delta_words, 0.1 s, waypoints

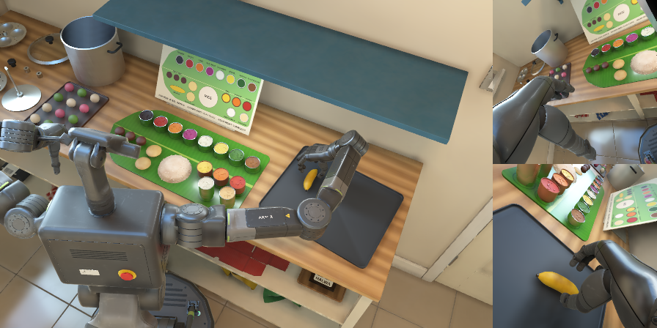R 261 1241 903, -1 100 1, -89 -1 45, 48, tips 15 15 125, 24 78 125, 6 78 125, -10 40 66, -22 39 60. L -490 982 765, 0 100 0, -5 0 -100, 96, tips 15 12 123, 21 -106 124, 4 -106 125, -13 -107 122, -28 -104 102. Base. Camera 1307, 2 80 60, 100 -3 0

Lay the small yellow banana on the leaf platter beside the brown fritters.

R right 1 down 24 away 1 cw 1 close 1t500502500i500499500m500499500r500500498l500500500 L right 0 B500500500
